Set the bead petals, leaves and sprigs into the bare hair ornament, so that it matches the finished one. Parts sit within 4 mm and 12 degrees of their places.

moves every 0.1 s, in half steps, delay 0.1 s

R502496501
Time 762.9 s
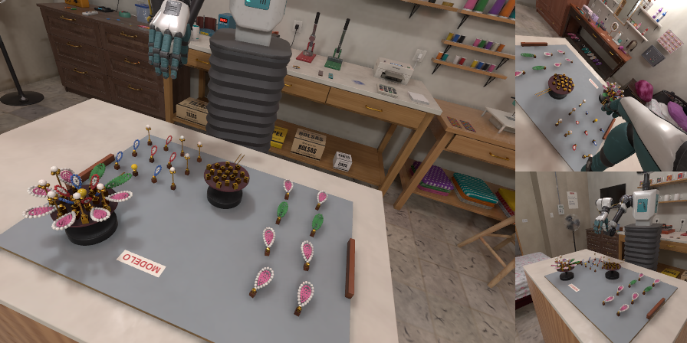C537 R458554418500600500495500400096t515488623i521606624m504606625r487607622l472604602e435564489

R502492501
R502480501e496484501
R503470503e497472503
R502470501e497470505
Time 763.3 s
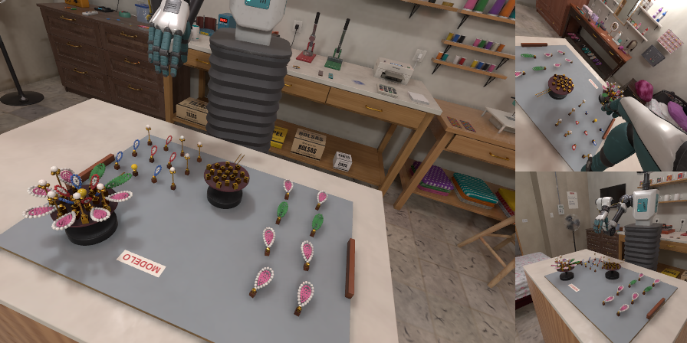C537 R458551418501600500495500400096t515488623i521606624m504606625r487607622l472604602e435563489

R503486503
hold
hold
hold
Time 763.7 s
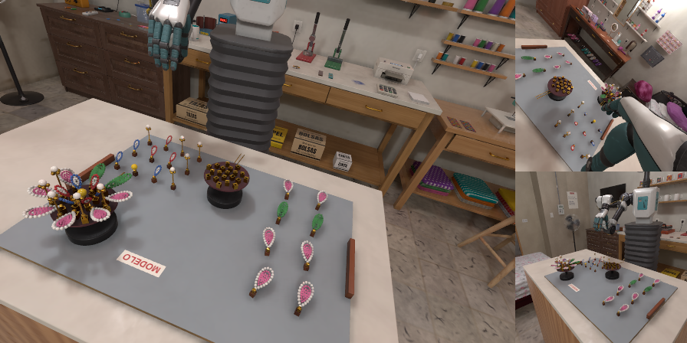C537 R458549418500600500495500400096t515488623i521606624m504606625r487607622l472604602e435559489

hold
hold
B503505504
B509513511
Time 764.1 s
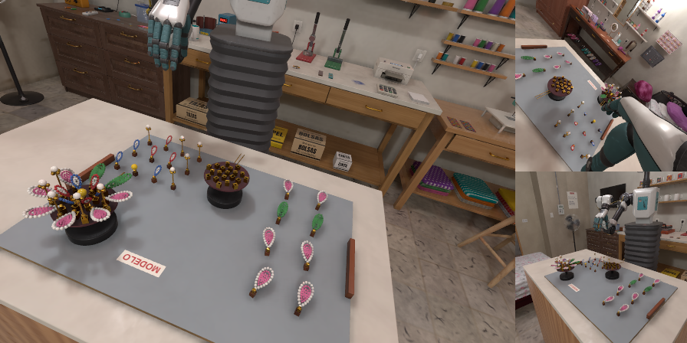C537 R458549418501600500496500400096t515488623i521606624m504606625r487607622l472604602e435560489

B516523520
B522533527
B527542534
B531548539
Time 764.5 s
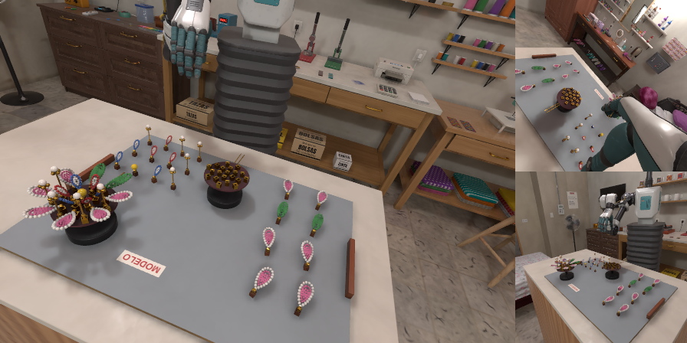C537 R480549406501600500503500400096t515488623i521606624m504606625r487607622l472604602e454560474

R504498499 B534552543
B535555545
B536557547
B535555546
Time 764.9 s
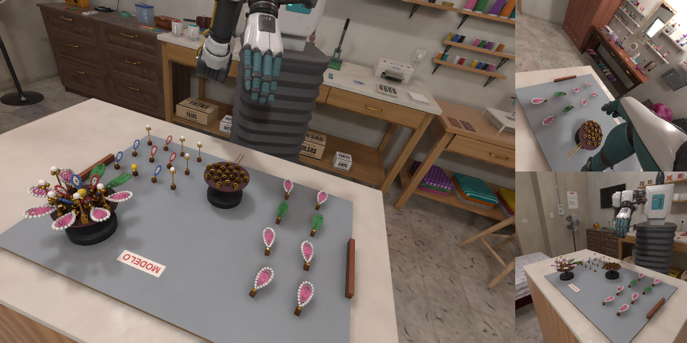C537 R516549390500600500515500401096t515488623i521606624m504606625r487607622l472604602e476560458

B534553544
B531549540
B527543536
B523536531
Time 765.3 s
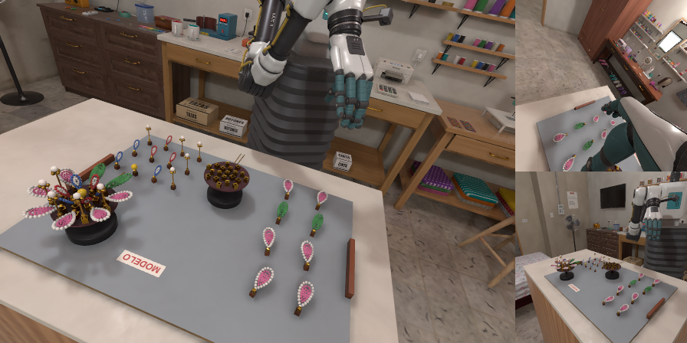C537 R556549378500600500527500404096t515488623i521606624m504606625r487607622l472604602e508560440

B518528523
B512518515
B506508507
hold
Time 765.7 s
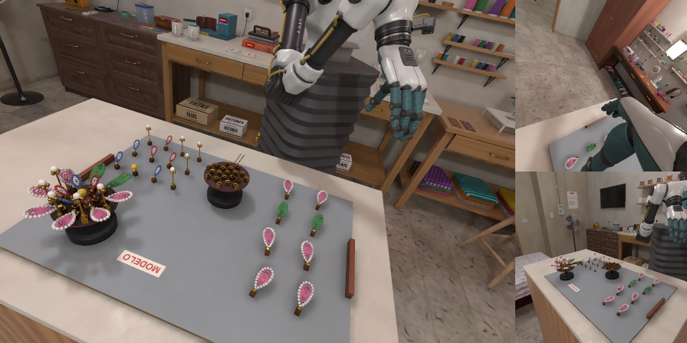C537 R578549375500600500533500406096t515488623i521606624m504606625r487607622l472604602e528559432

hold
hold
hold
hold
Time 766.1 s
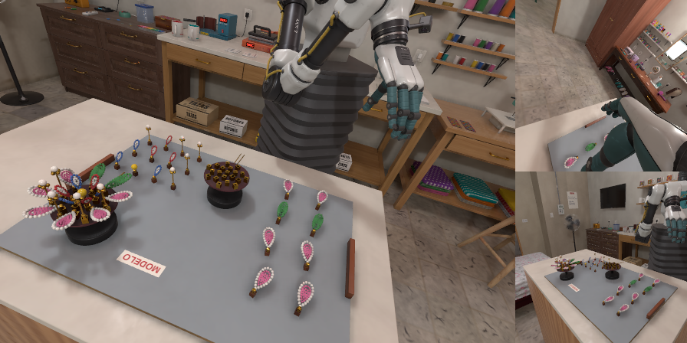C537 R575549375501600500533500406096t515488623i521606624m504606625r487607622l472604602e528559432

hold
hold
hold
hold
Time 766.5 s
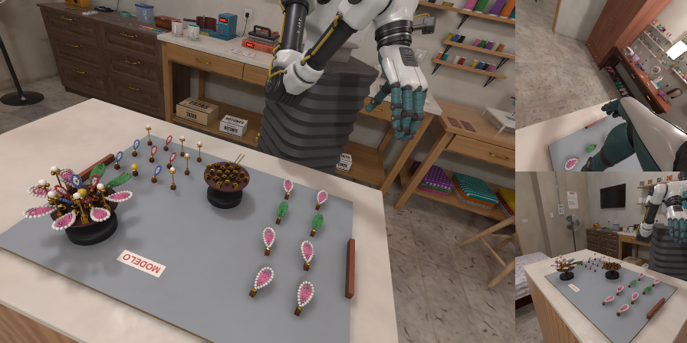C537 R576549375500600500533500406096t515488623i521606624m504606625r487607622l472604602e528559432

hold
hold
Ri498500500m500487500r500495501
Ri496500500m500461491r500472499l501485506
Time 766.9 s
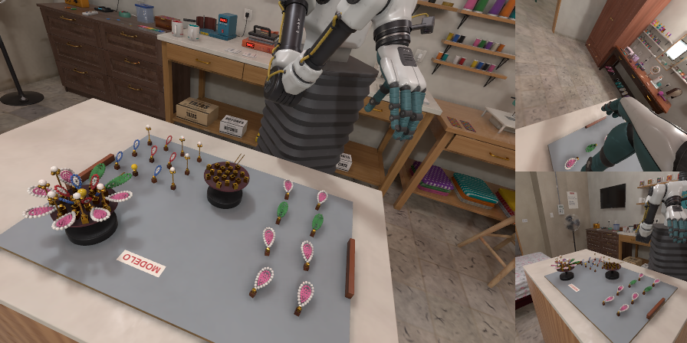C537 R576549375500600500533500406096t515488623i521606624m504606625r487607622l472604602e528560432

Ri495500500m501443468r501440477l505454502
Rm502452453r502441452l507436478
Ri498500500m502476459r504464447l506451454
Rm501494478r502491466l504479458
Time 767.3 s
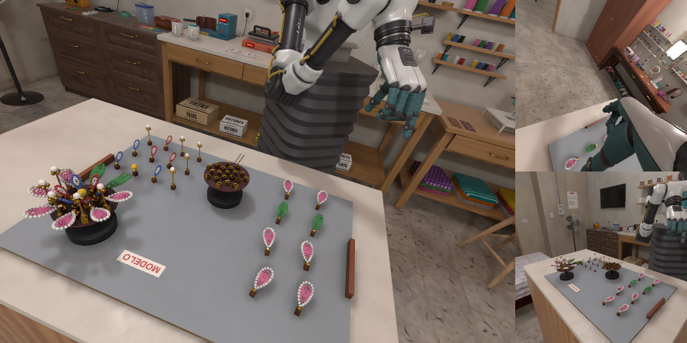C537 R576549375500600500533500406071t515488623i516604624m506544582r490540579l478540584e528560432

Rl501499479
Rr500501497l500502493
Rm500500499r500500499
Rr500500499
R505498503499500498500l501500498
R507498504501498496500
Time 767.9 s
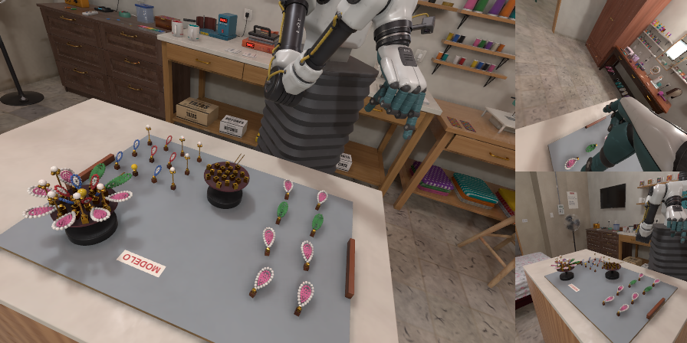C537 R576549375500600500533500406072t515488623i516605624m506544574r490540566l478539561e528560432

R510500506500498494500
R510500508501498489500
R513500509501498487500
R513500509502498485500
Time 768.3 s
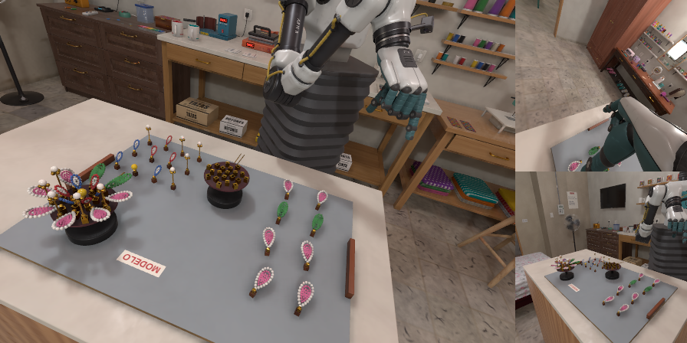C537 R578549375505600501534499406072t515488623i516605624m506544574r490540566l479539560e527560432

R517500510503498482500
R520500513505496480500
R521498515504496478500
R519496518508498475500
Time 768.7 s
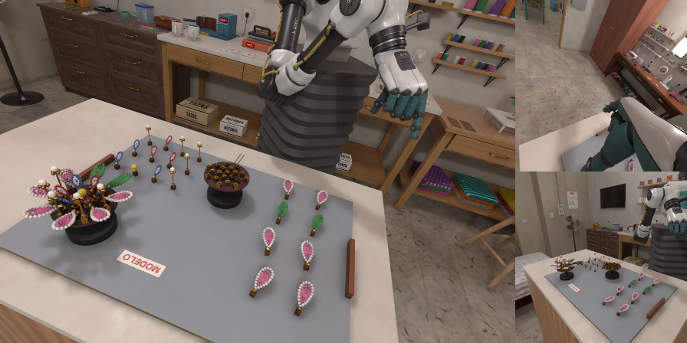C537 R582550377519598504536497407072t515488623i516605624m506544574r490540566l479539560e523561434

R522494521509498473500
R523492523512498470500
R523488525515498465500
R522484527519498462500
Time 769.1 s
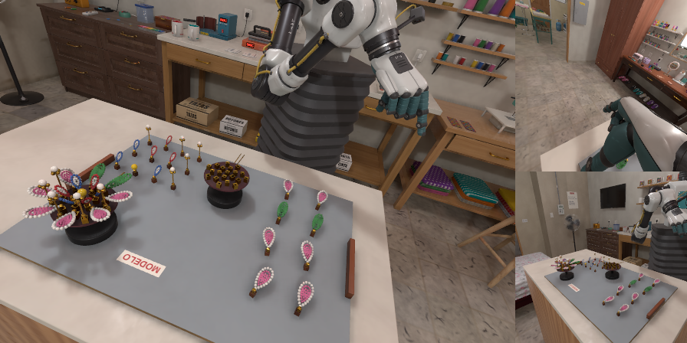C537 R587549381539592511537496407072t515488623i516605624m506544574r490540566l479539559e517562437

R519478530520500461500
R517474531524500460500
R512468530530502457500
R509462526533504454500
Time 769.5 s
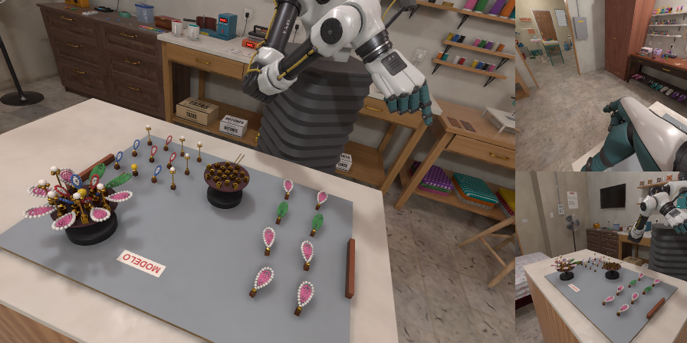C537 R591544388562574525536500407072t515488623i516605624m506544574r490540566l479539559e510562440

R503454526537504453500
R498448521541506452500
R490444515546508448500
R481440507550508447500
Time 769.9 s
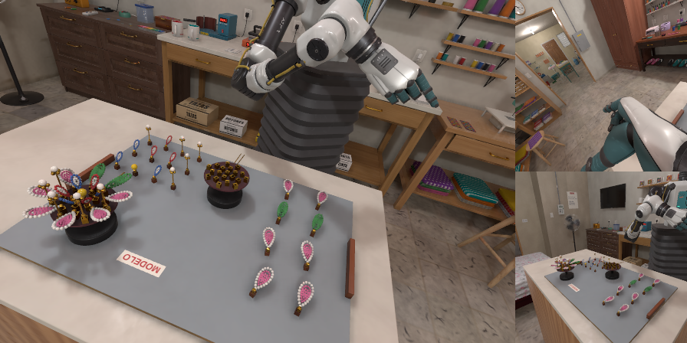C537 R592535392582545536535512407072t515488623i516605624m506544574r490540566l479539559e504562443

R472436497554508448500
R465436487559510449500
R456436477562512448500
R447440465566514447500
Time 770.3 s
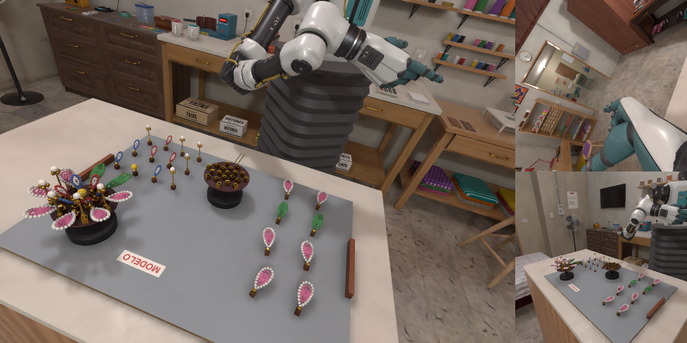C537 R587520391592497538537533413072t515488623i516605624m506544574r490540566l479539559e495560447

R437446453568514446500
R430456442570516446500
R421466430574516444500
R415478424574518446500
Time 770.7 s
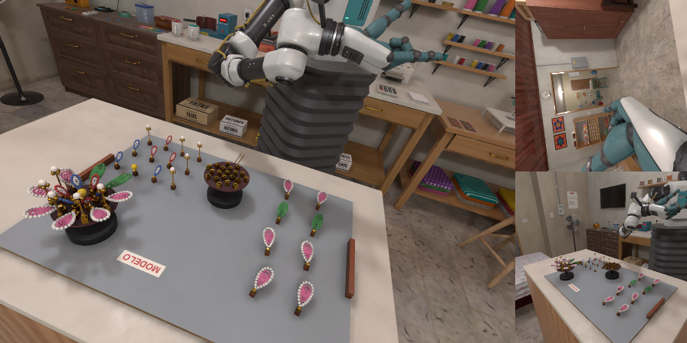C537 R573507381584448515547556431072t515488623i516605624m506544574r490540566l479539559e486557452

R409490417576518444500
R406500416576518444500
R407510418575520442500
R408522422575520440500
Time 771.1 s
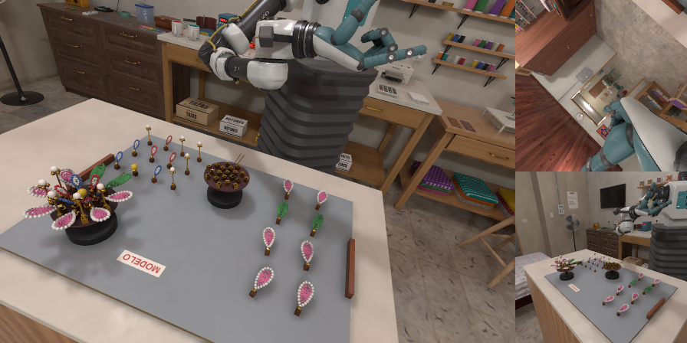C537 R552504362557424469564565459072t515488623i516605624m506544574r490540566l479539559e479552455

R410538427574520438500
R413552433575520440500
R420566441573522443500
R424576450573522441500
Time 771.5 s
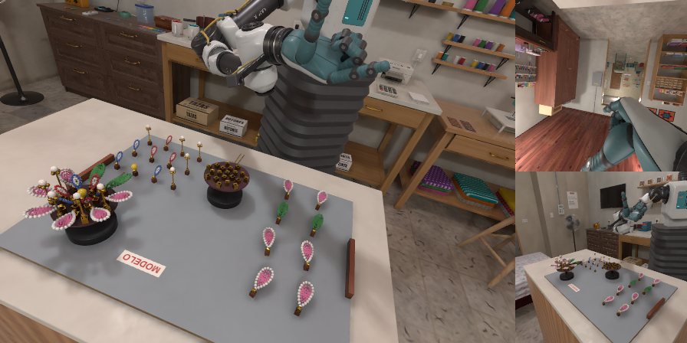C537 R531512345518437425585549480072t515488623i516605624m506544574r490540566l479539559e474548458

R440578463568520440500
R463570477566518438500
R486560487564516437500
R496554493564516437500
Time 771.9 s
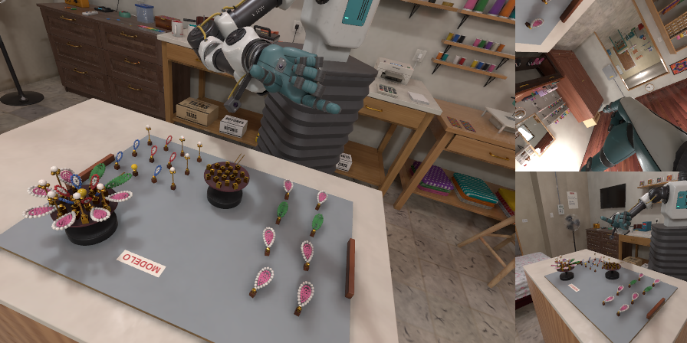C537 R516530336488481403597517484072t515488623i516605624m506544574r490540566l479539559e471546459

R494550493561518444500
R488546495561520452500
R485540500559522457500
R487536506556522462500
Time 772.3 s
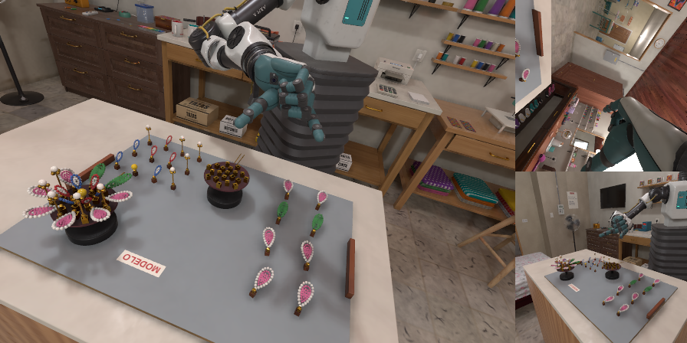C537 R513545334477538410594484469072t515488623i516605624m506544574r490540566l479539559e472545456

R493532512551520465500
R497528518548520470500
R500524523546518473500
R505520526545518473500
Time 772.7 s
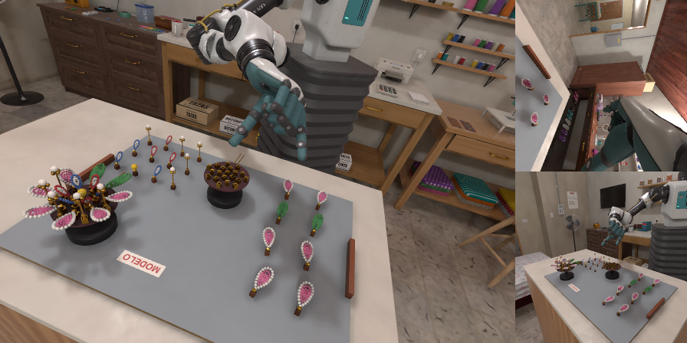C537 R511554338479572434583477449072t515488623i516605624m506544574r490540566l479539559e472542452

R506516529541516476500
R506512529540516481500
R506508529537514484500
R508506529533512485500
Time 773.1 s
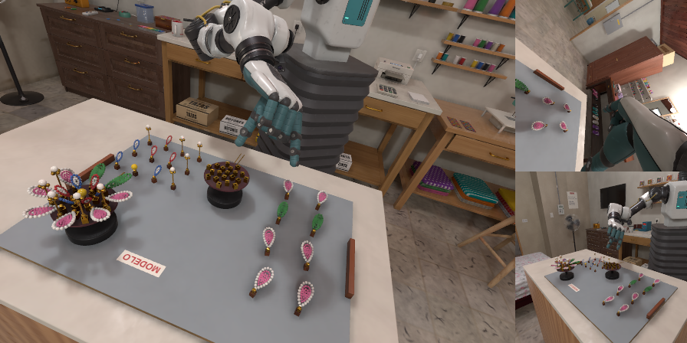C537 R512558344486589458573481435072t515488623i516605624m506544574r490540566l479539559e471540450

R503504526530512488500
R498500521525512491500
R492496517522512496500
R489494513518512497500
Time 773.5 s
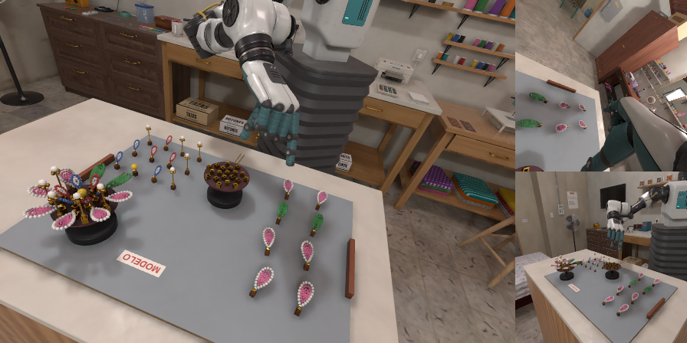C537 R513560350492597479566489425072t515488623i516605624m506544574r490540566l479539559e471538448

R489494511514510498500
R490492509510508499500
R491492507508506500500
R495494504506504500500
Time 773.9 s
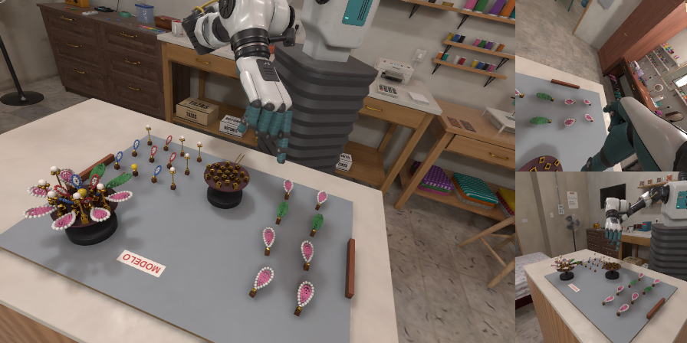C537 R510559352492599490560497420072t515488623i516605624m506544574r490540566l479539559e470536447

hold
hold
hold
hold
R502496501
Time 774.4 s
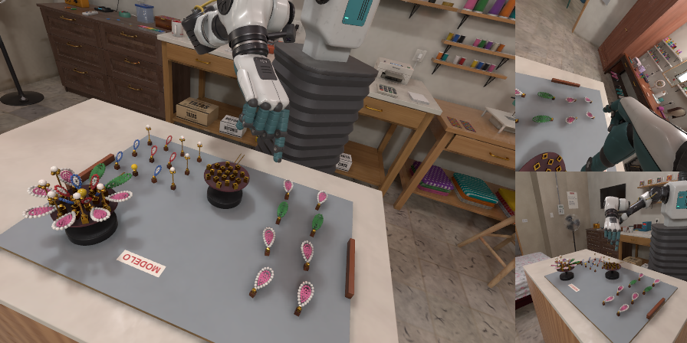C537 R509559353492599493558499419072t515488623i516605624m506544574r490540566l479539559e470536446

R505494503
hold
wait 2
R504500499t500509501i499491501
R507504494499498502500t500512501i499489501
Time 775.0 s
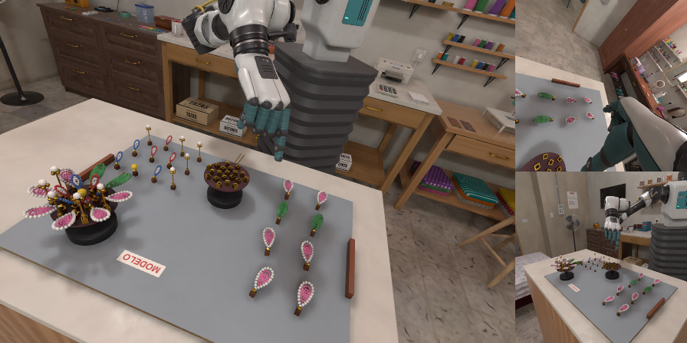C537 R509559353492599493558499419069t515489623i515603624m506544574r490540566l479539559e471536446

R515516486495496505500t500513501i500487501
R524528475494492508500t500512500i500487500
R530538467492488508500t500513500i500487500
R534542464490486509500t500513500i500488500
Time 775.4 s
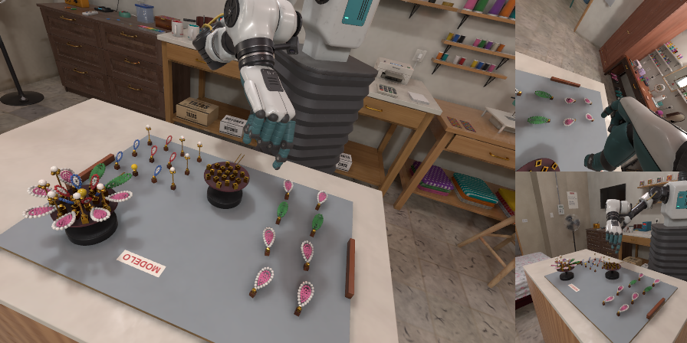C537 R513565348488599489563499422044t515506624i515586625m506544574r490540566l479539559e482547442

R535544461489486511500t500512500i500487500
R535542461489486511500t500511500i500495500
R535540461489486511500i500495500
R535542461488488509500t500502500i500497500
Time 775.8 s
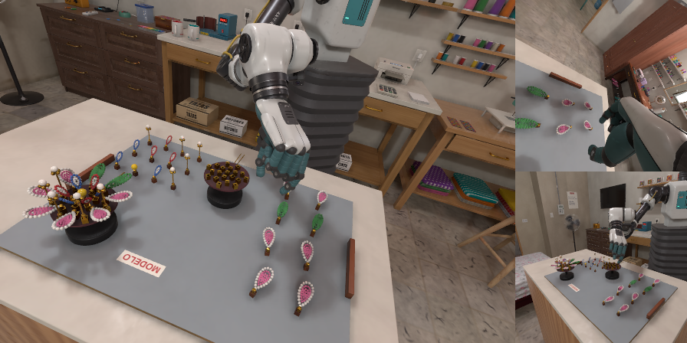C537 R519573340483597481569498428027t515518624i515576625m506544574r490540566l479539559e495554438

R535544461488488509500t500502500
R534542464488486509500t501507499i501491499m500500499r500500499
R534540464488486509500t500500499i500499500m500500501r500501500
R533542462488486508500t501509498i501490498m500500499r500500499l500500499
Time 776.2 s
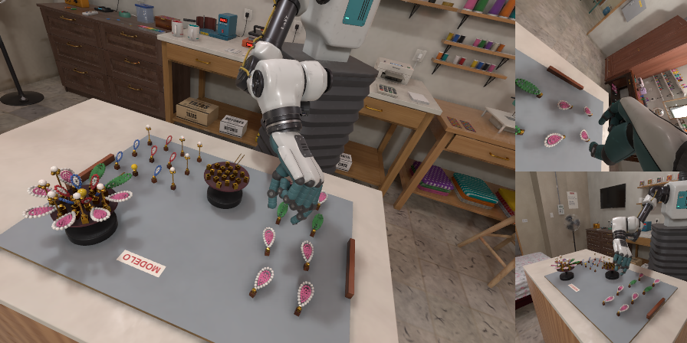C537 R526584330479593471577498436018t516524624i516569625m506544574r490540566l479539559e512558434

R533542462486486508500t499497501i499503501m500500501r500500501l500500501
R531542462486486508500l500500501
R534540464486486508500t499495501
R534538464485488506500i500502500
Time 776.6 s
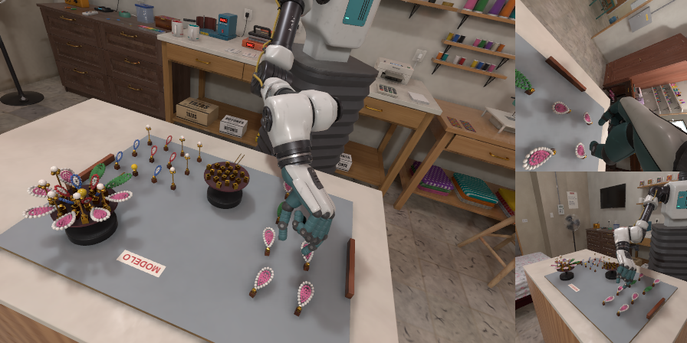C537 R532592322477589462583497444020t515522625i515571626m506544574r490540566l479539560e519558432

R532542464487488506500
R530542465488488508500
R527534470489488505500
R521526480490490503500
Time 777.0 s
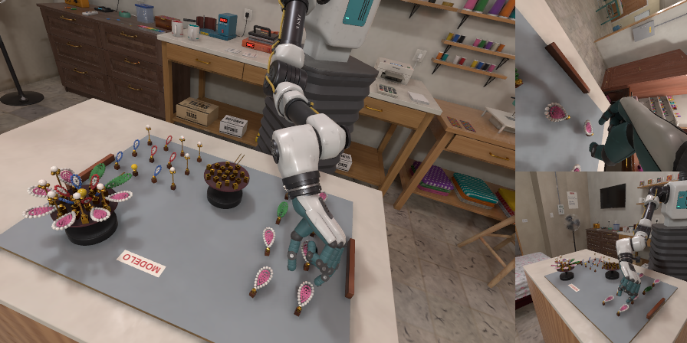C537 R539602313477584451588496453022t515521624i515572626m506544575r490540567l479539560e529553425

R512514491l500500499
R506506498496498501500
hold
hold
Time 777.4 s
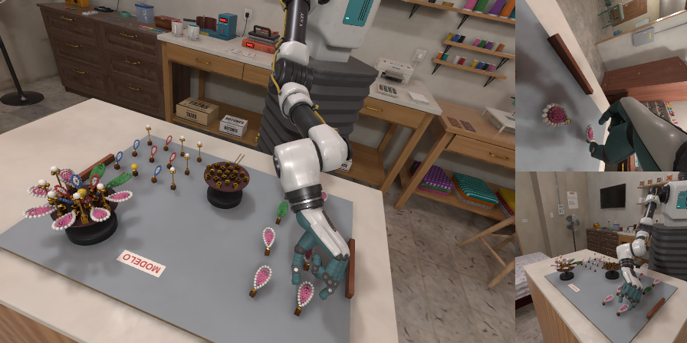C537 R541605311478582448589496455022t515521624i515572626m506544575r490540567l478539559e530552424

R501496502
hold
hold
hold
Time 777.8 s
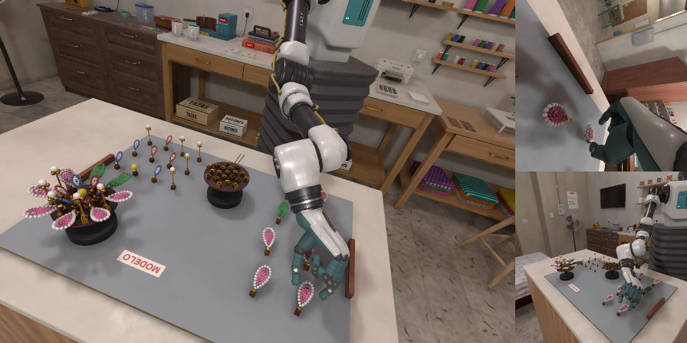C537 R541605311478582448589495455022t515521624i515572626m506544575r490540567l478539559e530552423

hold
R500494506
hold
hold
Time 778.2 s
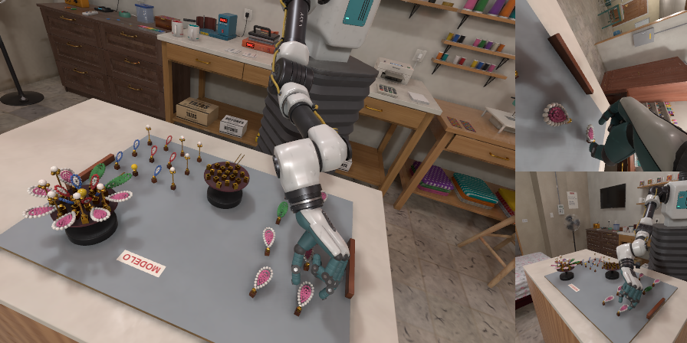C537 R540605311478582448589496455022t515521624i515572626m506544575r490540567l478539559e530552424

hold
hold
hold
hold
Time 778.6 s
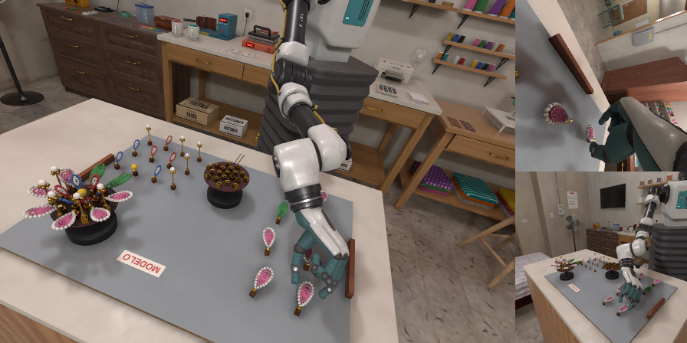C537 R540605311478582448589495455022t515521624i515572626m506544575r490540567l478539559e530552424

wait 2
R501498504
R499502504
R499506504502500501500
R499506504
R503506503
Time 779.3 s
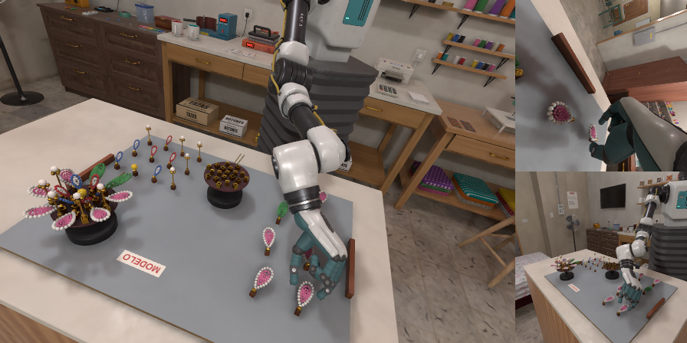C537 R540606311477583449589496455022t515521624i515572626m506544575r490540567l478539559e530552424

R501510504
R501506502
R501504502
R501500502
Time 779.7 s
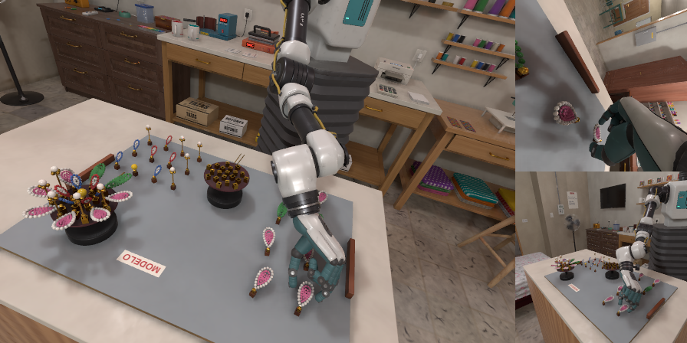C537 R540609311477583449589496455022t515521624i515572626m506544575r490540567l478539559e531551423

R501500504
hold
hold
Rt500505500i500495500
hold
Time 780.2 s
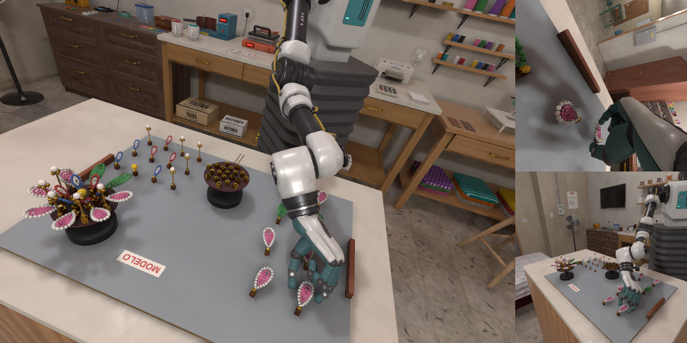C537 R540609311477583449589496455022t515521624i515572626m506544575r490540567l478539559e531551423

Ri500494500
Rt500504500i500494500
Rt500504500i500494500
Rt500501500i500497499r500500499
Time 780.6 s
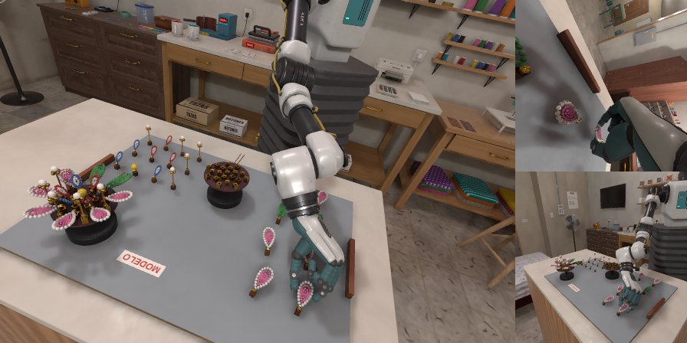C537 R540609311477583449589496455014t515526624i515566626m506544575r490540567l478539559e531551423

Rt500502499i500497498m500500498r500500498l501500499
Rm500500497r500500497l501500498
Rt500505499i500497499
Ri500497500m500500498r500501498l500501498
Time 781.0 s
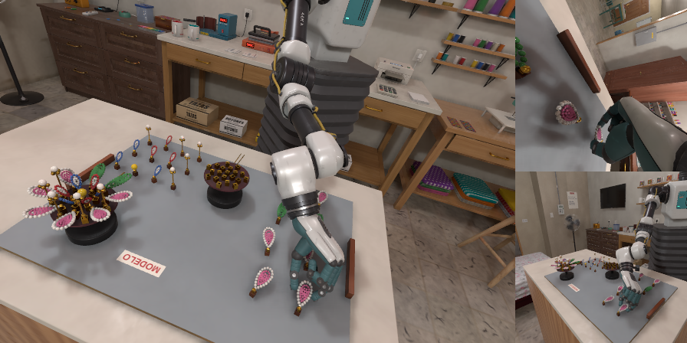C537 R540609311477583449589496455014t515526624i515565625m506544573r490540565l479539558e531551423

hold
hold
R504494501505504503500
R505492496511506503500
